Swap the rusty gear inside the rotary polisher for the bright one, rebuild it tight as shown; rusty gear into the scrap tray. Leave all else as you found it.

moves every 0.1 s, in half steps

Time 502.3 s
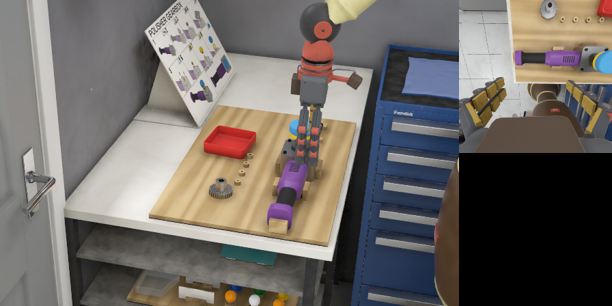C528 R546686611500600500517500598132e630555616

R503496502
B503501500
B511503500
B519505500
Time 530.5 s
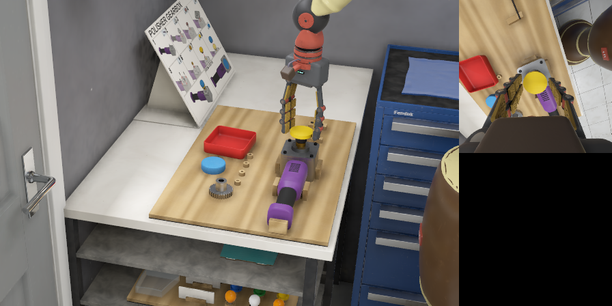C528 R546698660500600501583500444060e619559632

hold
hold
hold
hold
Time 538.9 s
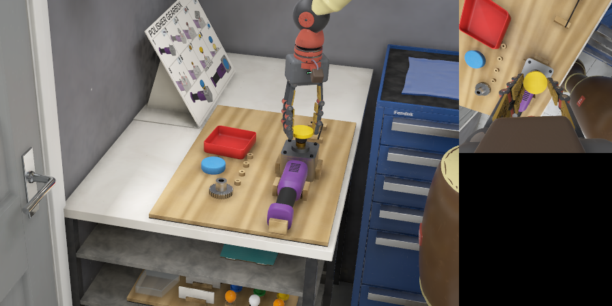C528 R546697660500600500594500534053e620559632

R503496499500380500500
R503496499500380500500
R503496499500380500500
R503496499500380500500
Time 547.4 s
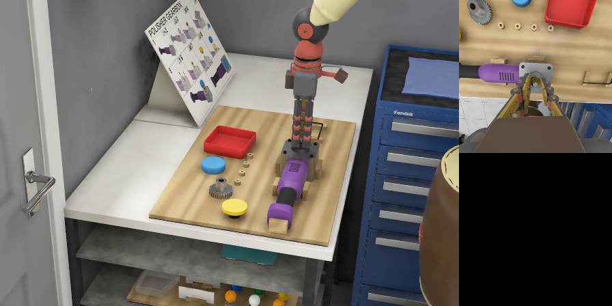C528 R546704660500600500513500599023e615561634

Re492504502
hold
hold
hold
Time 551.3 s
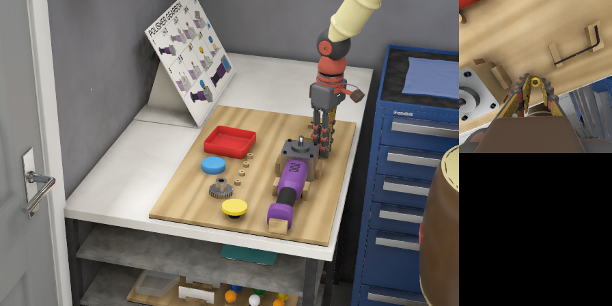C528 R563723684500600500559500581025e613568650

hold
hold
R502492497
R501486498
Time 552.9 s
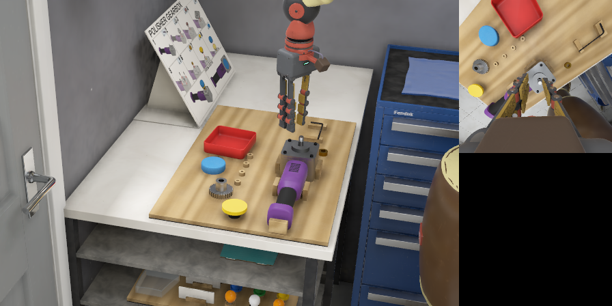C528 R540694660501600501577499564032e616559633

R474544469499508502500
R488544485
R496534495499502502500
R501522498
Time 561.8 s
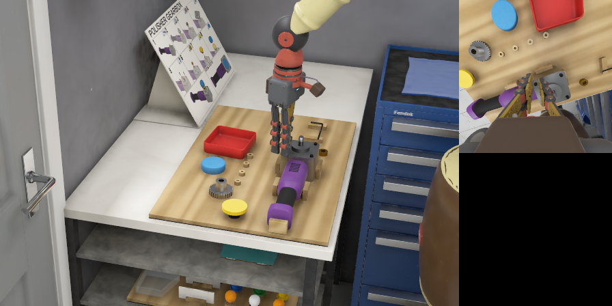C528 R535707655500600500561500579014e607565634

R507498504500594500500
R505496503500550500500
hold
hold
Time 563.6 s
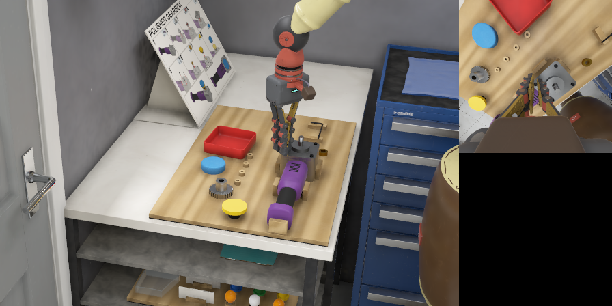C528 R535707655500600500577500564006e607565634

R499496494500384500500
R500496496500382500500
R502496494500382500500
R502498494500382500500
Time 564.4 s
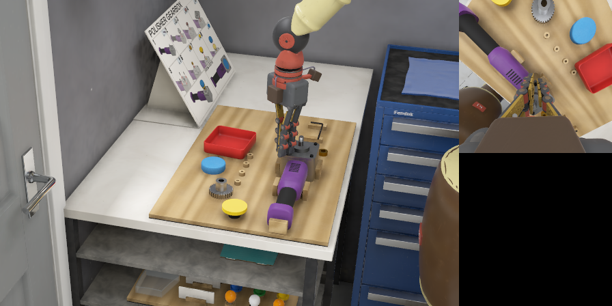C528 R535707653500600500430500571006e607565633

R509498496500382500500
R509498496500382500500
R510498499500382500500
R510498499500382500500
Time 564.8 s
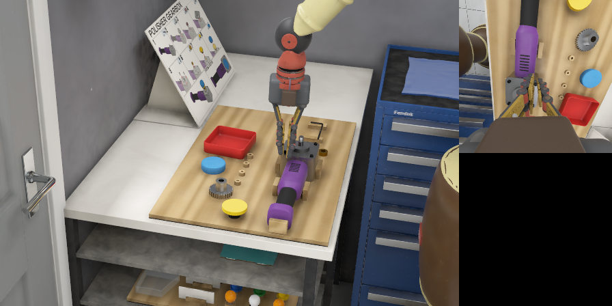C528 R536707653500600500400500497006e608564632

R511498502500382500500
R509498501500406500500
R506498502499450497500
hold
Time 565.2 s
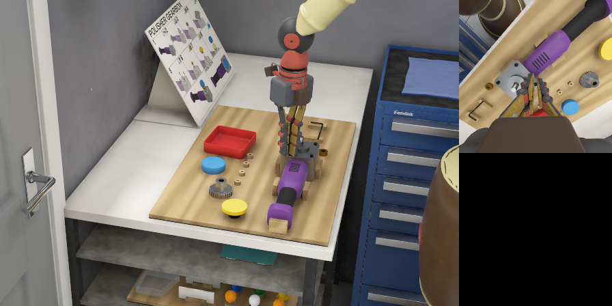C528 R537707653500600500421500438006e609564632

hold
hold
R506498499500502500510
R506498499500502500508
hold
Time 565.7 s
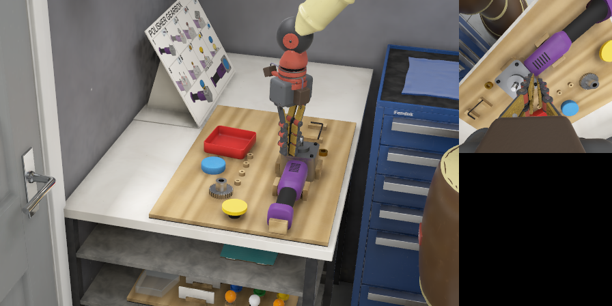C528 R537707653500600500422500438006e609564632

hold
hold
hold
R497496501500524500500
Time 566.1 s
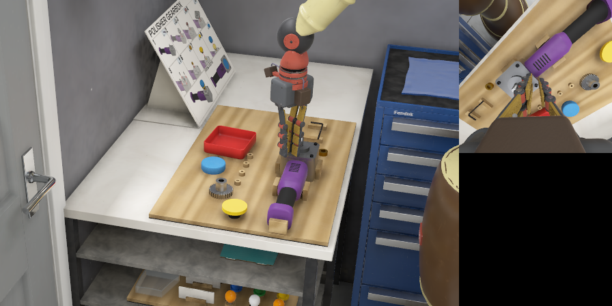C528 R538707653501600500421501438014e609564632

R497496501500568500500
R496496500500604500500
R496498500502618501500
R496496500502618501500
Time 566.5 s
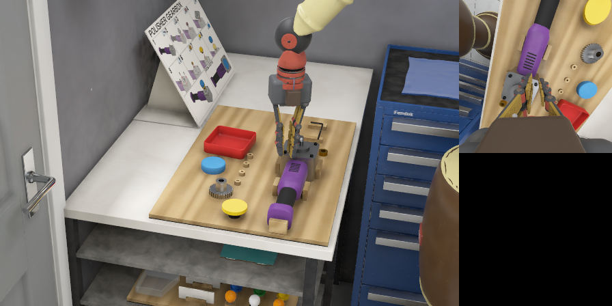C528 R537707653500600500400500495014e608565632

R497498501500618500500
R498496503499618502500
R497498505500618500500
R498496506500620500500
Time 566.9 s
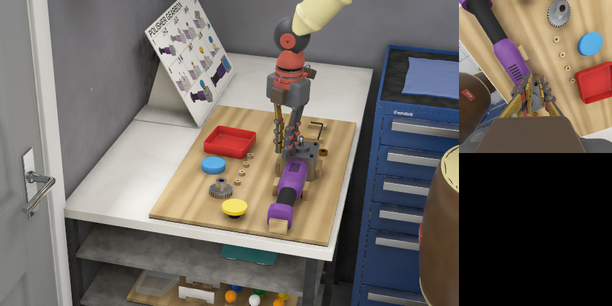C528 R536707653500600500428500570014e607565633

R498498506500620500500
R500496507500618500500
R502498508500618500500
R502496508500618500500
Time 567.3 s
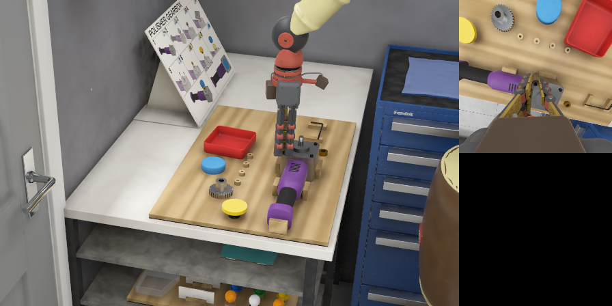C528 R535707654500600500503500600014e607565633

R505498508500618500500
R506498506500618500500
R507498504500618500500
R507496504500594500500
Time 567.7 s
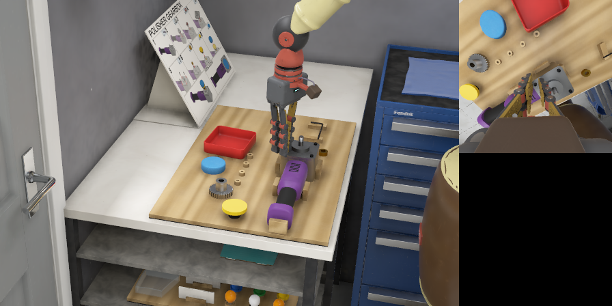C528 R535707655500600500576500565014e607565634

R505496503500550500500
hold
hold
hold
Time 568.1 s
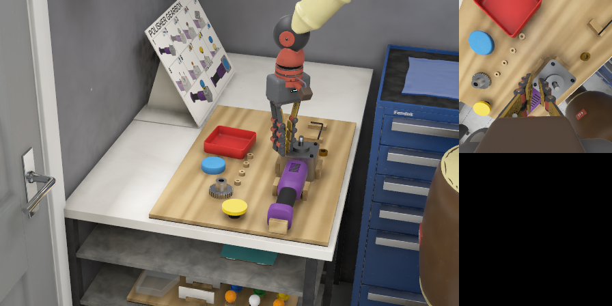C528 R536707656500600500588500547014e607565634

R503498499500500500486
hold
hold
hold
hold
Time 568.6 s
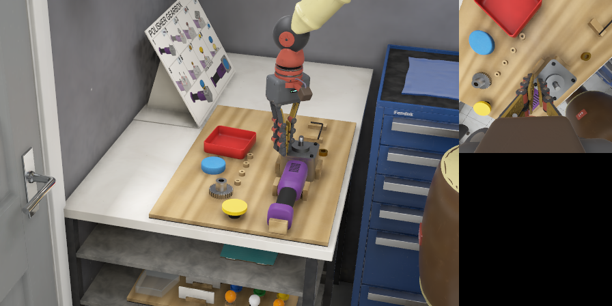C528 R536707656500600500588500547007e607565634

hold
hold
hold
R503496499500474500500
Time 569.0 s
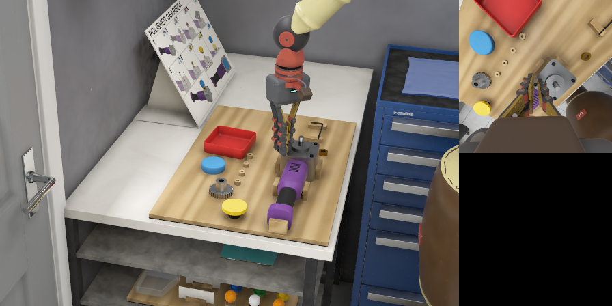C528 R536707656500600500588500547006e607565634

R501496498500430500500
R499496497500396500500
R500496496500384500500
R502496494500380500500
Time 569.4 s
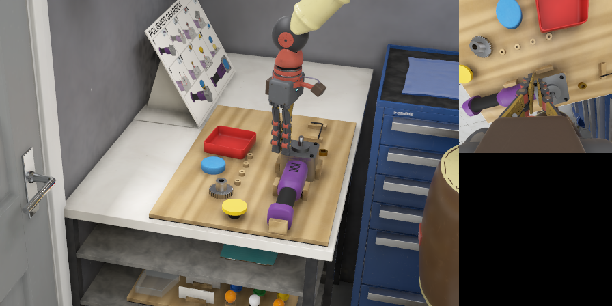C528 R535707655500600500537500593006e607565633

R502496494500380500500
R504496493500380500500
R506496494500382500500
R506496494498382499500
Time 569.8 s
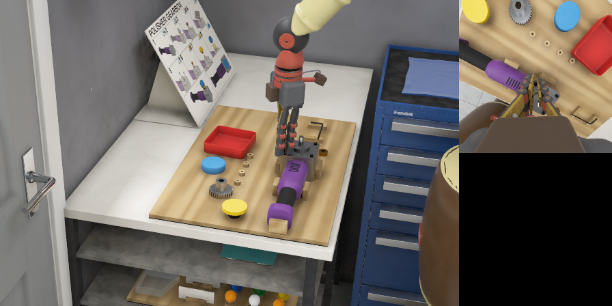C528 R535707653500600500456499590006e607565633

R508496495498382499500
R509496496500380500500
R509496496500382500500
R510498499501382498500
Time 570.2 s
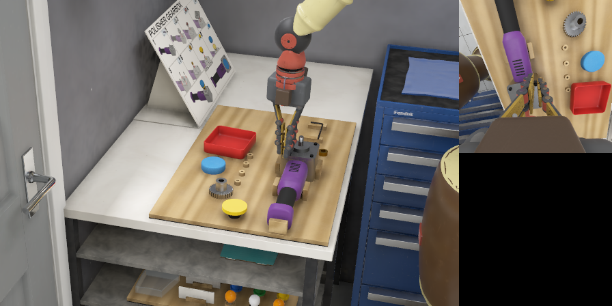C528 R536707653500600500404500528006e608565632

R510498499501382498500
R511498502500380500500
R511498502500382500500
R510498504500406500500
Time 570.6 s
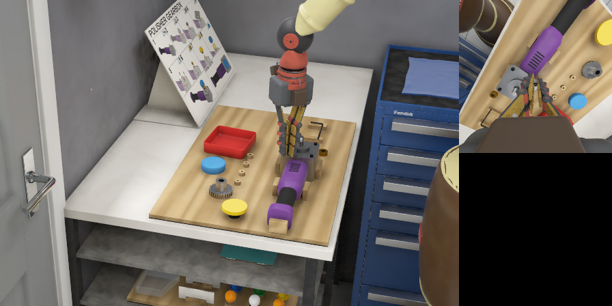C528 R537707653500600500414500448006e609564632

R506498502501450498500
hold
hold
R504498500500502500510
R504498500500502500508
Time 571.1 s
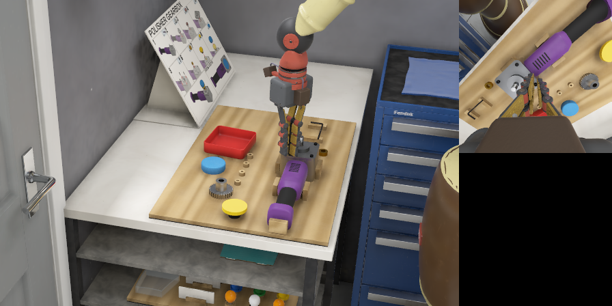C528 R537707653500600501422500438006e609564632

hold
hold
hold
hold
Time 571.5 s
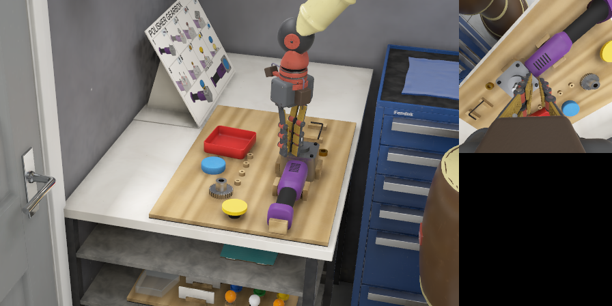C528 R538707653500600501421501438014e609564632

R500496500500508500500
R498496499499546502500
R498496499499588502500
R496498500500612500500
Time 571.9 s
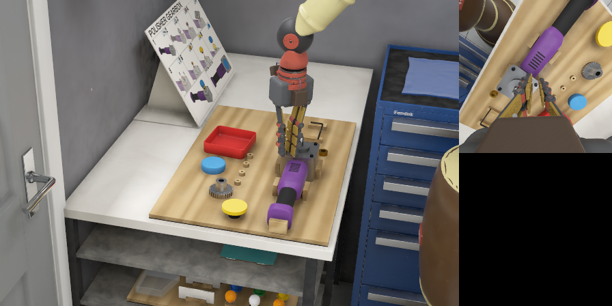C528 R537707653500600500407500464014e609564632

R496498500500618500500
R494498501500618500500
R498496503500618500500
R498496503500620500500
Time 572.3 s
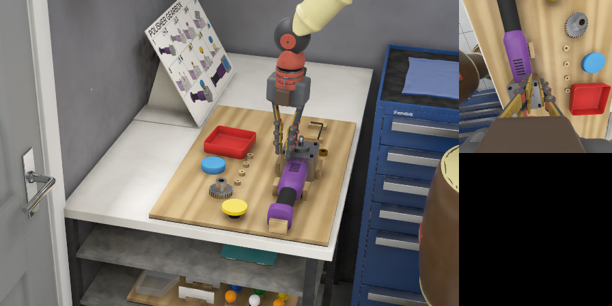C528 R536707653500600500410500544014e608565632

R497496505500620500500
R498498506500618500500
R500498507500618500500
R502496508500618500500
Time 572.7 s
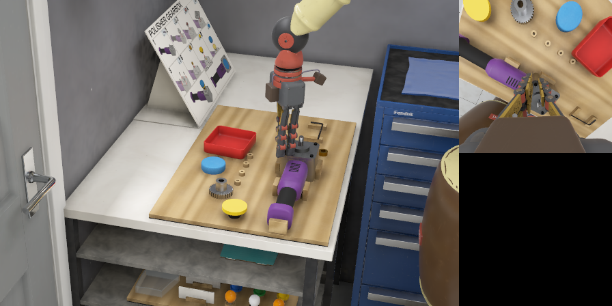C528 R535707654500600500473500596014e607565633

R503496507500618500500
R503496507500618500500
R505498508502620501500
R506498506502620501500
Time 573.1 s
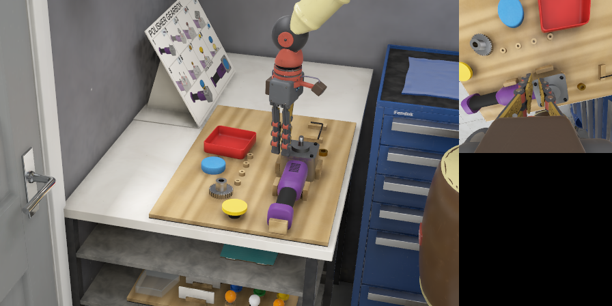C528 R535707655500600500553500585014e607566633

R507498504500610500500
R505496503499572502500
R503496502e487498506
hold
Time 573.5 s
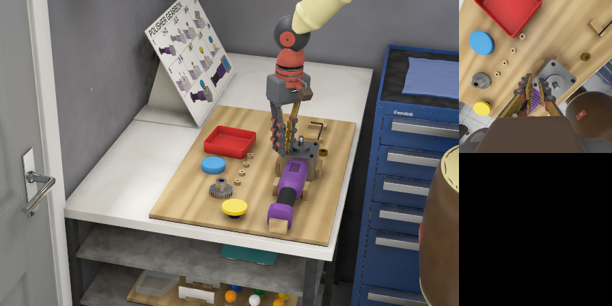C528 R536707656500600500588500547014e608565634

R503498499500500500500
hold
hold
R502496501500500500486
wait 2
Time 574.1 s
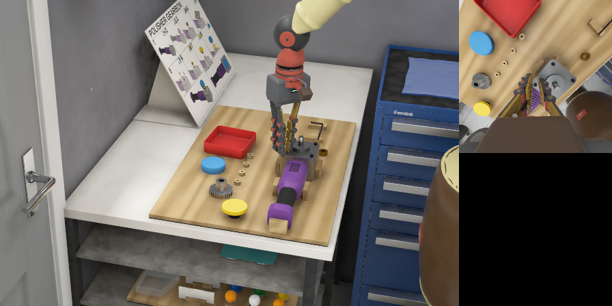C528 R536707656500600500589500546014e608565634

R503498499
hold
hold
hold
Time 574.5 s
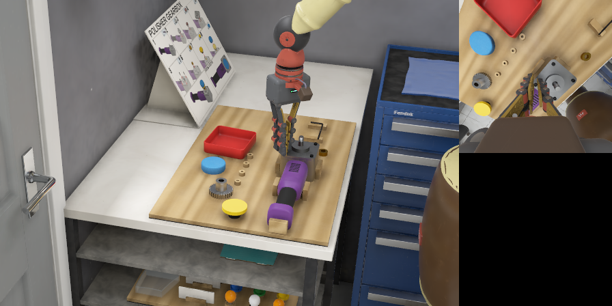C528 R536707656500600500589500546007e608565634

hold
hold
hold
R503498499500474500500
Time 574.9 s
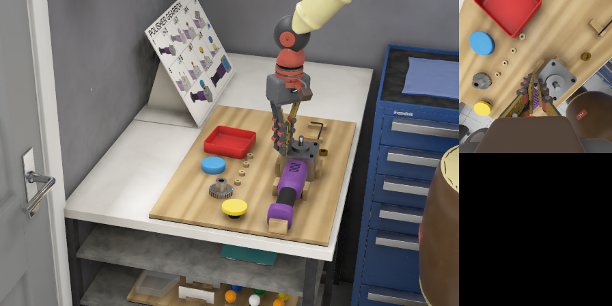C528 R536707656500600500588500547006e608565634

R501496498500430500500
R500498496500396500500
R500498496500382500500
R502498494500380500500
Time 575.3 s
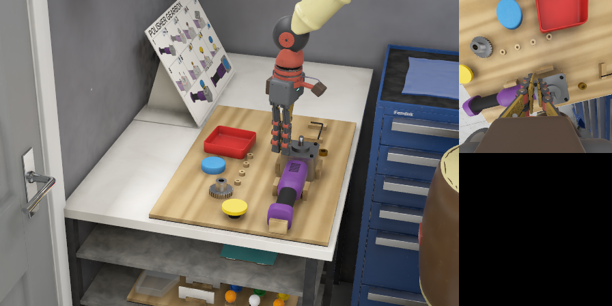C528 R535707655499600500536500593006e608565633

R504498493501380498500
R504498493501380498500
R506498494498380499500
R508498495498380499500
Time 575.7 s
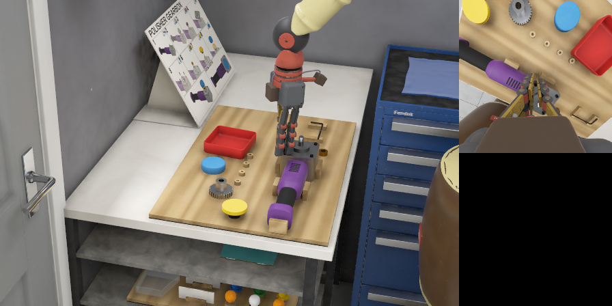C528 R535707653500600500456500590006e608565633

R508498495500382500500
R509498496501380498500
R511498498501380498500
R510498499501380498500
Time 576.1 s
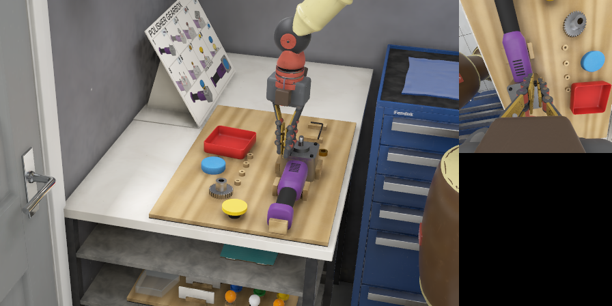C528 R536707653500600500404500528006e608565632

R512498500500382500500
R511498502500380500500
R510498504500382500500
R510498504501406498500
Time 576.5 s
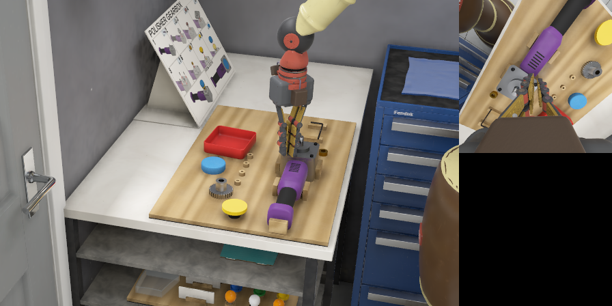C528 R537707653499600500414499449006e609564632

R506498502501450498500
hold
R503498502
hold
R503498502500500500510
R503498502500500500508
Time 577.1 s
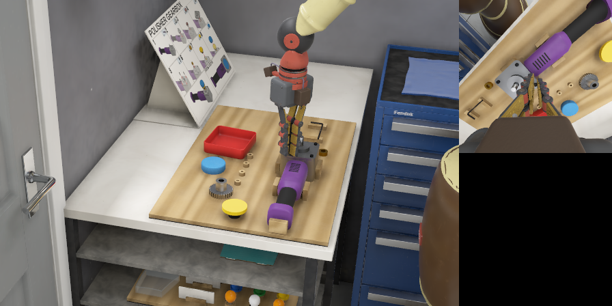C528 R538707653500600500422500437006e609564632

hold
hold
hold
hold
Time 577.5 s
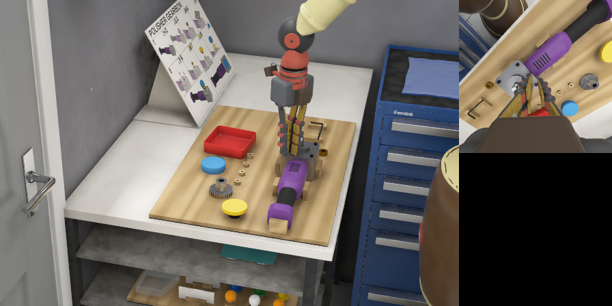C528 R538707653500600500422500437014e609564632

R502500501500510500500
R498498499500548500500
R497498498500590500500
R494498498500614500500
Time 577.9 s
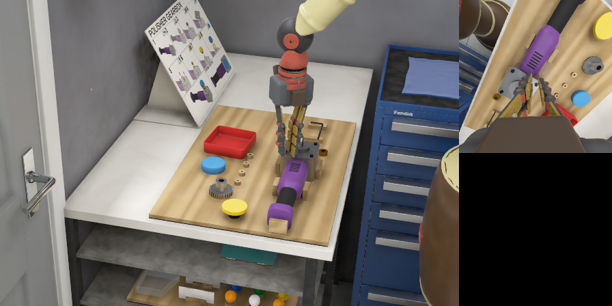C528 R537707653500600500404500474014e609565632

R494498501500618500500
R496498502500618500500
R499498502499620502500
R498496503499620502500
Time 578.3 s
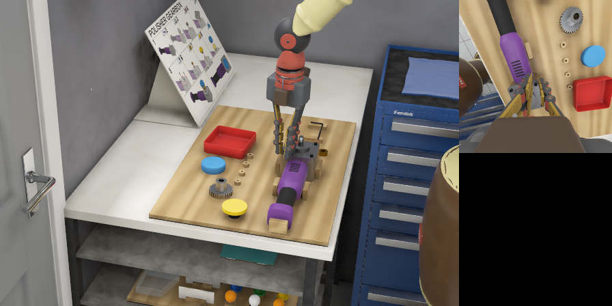C528 R536707653500600500416500554014e608565632

R497496505500618500500
R496498507500618500500
R498498506500618500500
R500496507500618500500
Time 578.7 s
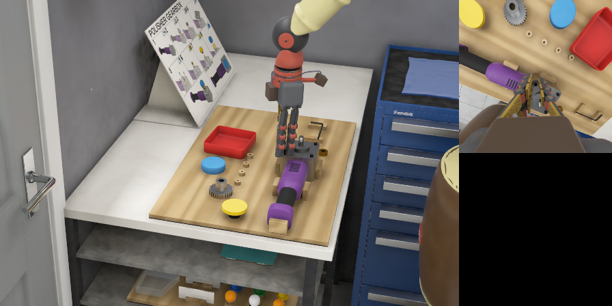C528 R535707654500600500483500598014e607566633

R503496507500618500500
R505498508500620500500
R506498506500620500500
R506496506500618500500
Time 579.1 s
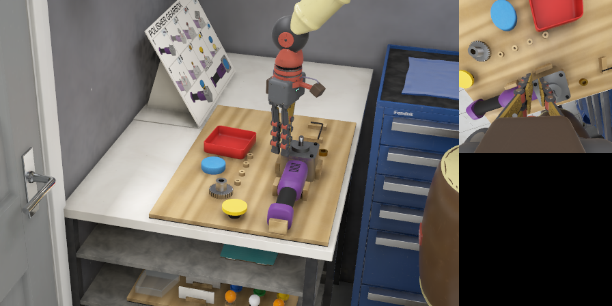C528 R535707655501600500561500579014e607566633

R507496504500610500500
R507496504502572501500
R503498502502530501500
hold
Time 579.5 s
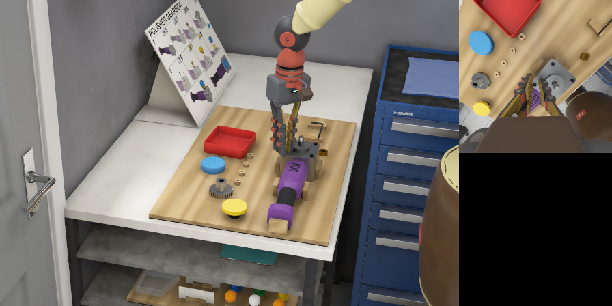C528 R536707656500600501589500546014e608565634

hold
hold
R503496499499500502486
hold
Re484498506
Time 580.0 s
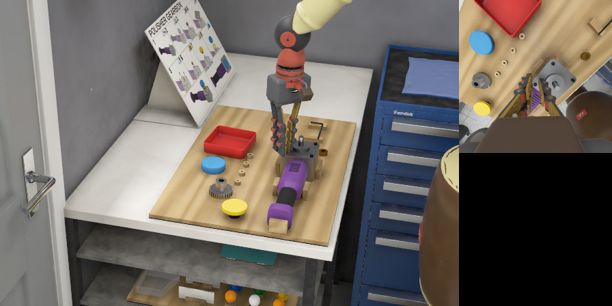C528 R536707656500600500589500546012e608565634

hold
hold
R503498502
hold
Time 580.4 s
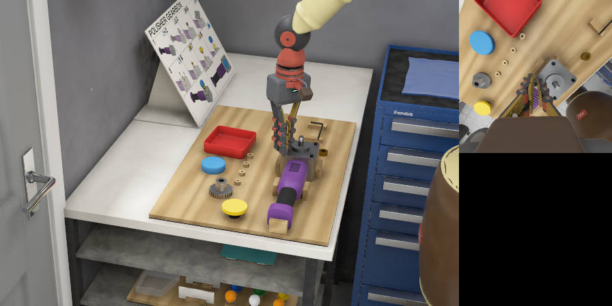C528 R536707656499600500589500546007e608565634

hold
R502498501501474498500
R500498500501430498500
R499498497500396500500
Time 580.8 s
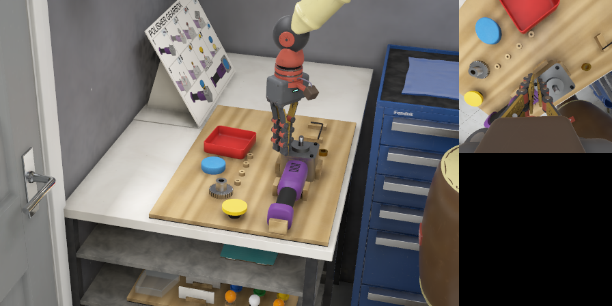C528 R535707655500600500570500571006e607565634

R500498496500384500500
R500498496500382500500
R502498494500382500500
R503498495498382499500
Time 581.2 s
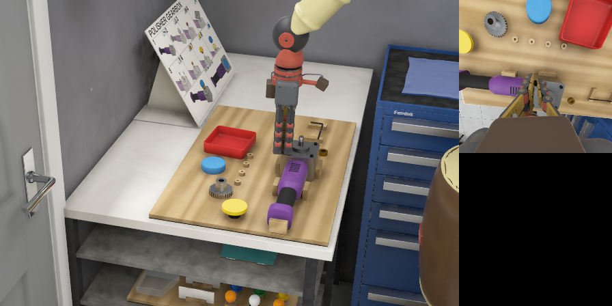C528 R535707654500600500496500600006e607565633

R504498493498382499500
R506498494500382500500
R508498495500380500500
R509498496500380500500
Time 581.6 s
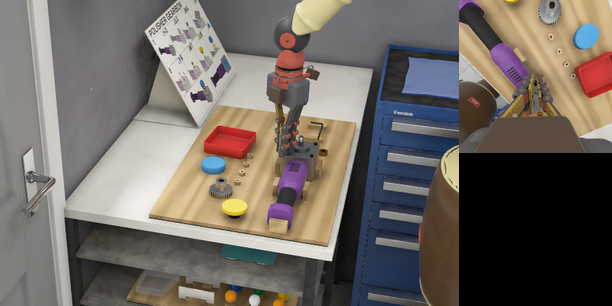C528 R535707653500600500423500564006e607565633

R509498496500382500500
R510498499500382500500
R510498499501382498500
R511500502501382498500
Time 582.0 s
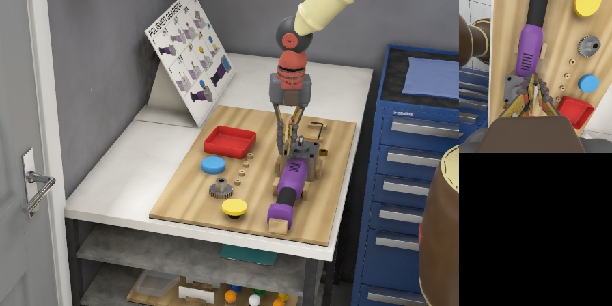C528 R537707653500600500401500486006e608564632

R511500502501382498500
R510500504500406500500
R506500502500450500500
hold
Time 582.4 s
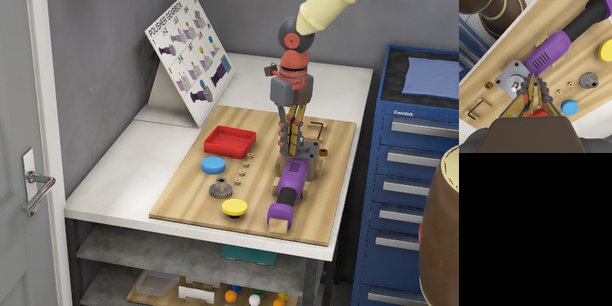C528 R537707653499600500422500438006e609564632

R504500500
hold
R504500500498502499510
R504500500498502499508
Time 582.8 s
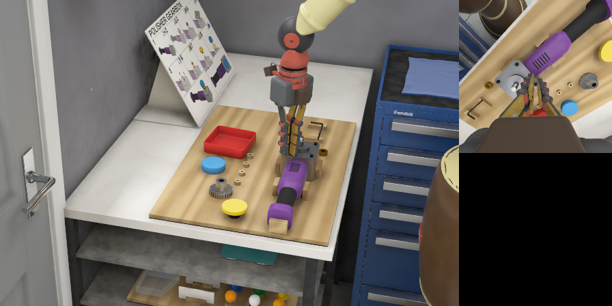C528 R537707653499600500422500438006e609564632

hold
hold
hold
hold
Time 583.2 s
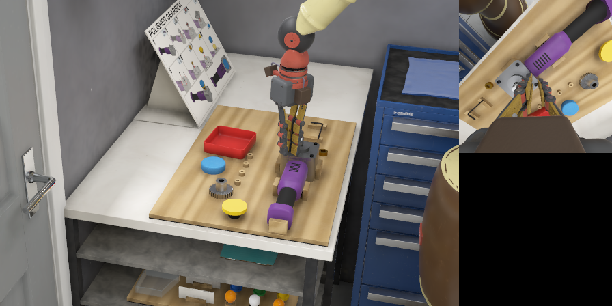C528 R538707653500600500422500438014e609564632

R503500499501508498500
R500500500501546498500
R497500498500590500500
R496500500500616500500
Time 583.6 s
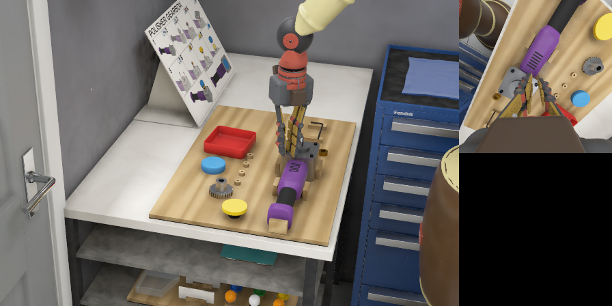C528 R537707653500600500404500473014e608564632

R494500501500620500500
R496498502500620500500
R496498502500622500500
R497498505500622500500
